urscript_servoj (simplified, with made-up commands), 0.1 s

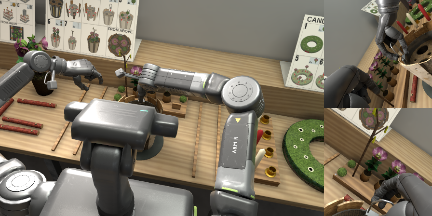R joints 114 6 -115 83 81 -53 82, 547 81 1050, -3 14 -99, 99 10 -1, 25, tips 15 26 124, 24 66 125, 6 67 125, -10 41 61, -22 40 56. L joints 74 65 -61 94 111 -54 -40, 527 266 1090, 26 -23 -94, -48 81 -33, 27, tips 15 -18 124, 15 -76 125, 7 -44 74, -10 -40 66, -22 -39 59. Torso joints 326. Base. Camera -194 -88 1796, 68 8 -73, 17 -98 6
right: servoj([1.9905, 0.0989, -2.0104, 1.4466, 1.4072, -0.9168, 1.4388])
right: rq_move(187)
right: set_thumb([0.015, 0.026, 0.124])
right: set_index([0.024, 0.066, 0.125])
right: set_middle([0.006, 0.067, 0.125])
right: set_ring([-0.010, 0.041, 0.061])
right: set_little([-0.022, 0.040, 0.056])
left: servoj([1.2909, 1.1398, -1.0591, 1.6489, 1.9417, -0.9420, -0.6911])
left: rq_move(184)
left: set_thumb([0.015, -0.018, 0.124])
left: set_index([0.015, -0.076, 0.125])
left: set_middle([0.007, -0.044, 0.074])
left: set_ring([-0.010, -0.040, 0.066])
left: set_little([-0.022, -0.039, 0.059])
set_torso([0.326])
set_base([0.000, 0.000, 0.0000])

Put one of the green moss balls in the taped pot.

right: servoj([2.0492, 0.1084, -1.9840, 1.4328, 1.4909, -0.9498, 1.3740])
right: rq_move(186)
right: set_thumb([0.015, 0.025, 0.124])
right: set_index([0.024, 0.067, 0.125])
right: set_middle([0.006, 0.068, 0.125])
right: set_ring([-0.010, 0.041, 0.064])
right: set_little([-0.021, 0.039, 0.057])
left: servoj([1.2375, 1.0185, -1.0361, 1.4951, 1.9719, -0.9783, -1.0778])
left: rq_move(185)
left: set_index([0.015, -0.075, 0.125])
left: set_middle([0.007, -0.044, 0.073])
left: set_little([-0.022, -0.039, 0.060])
set_base([0.000, 0.000, -0.0002])
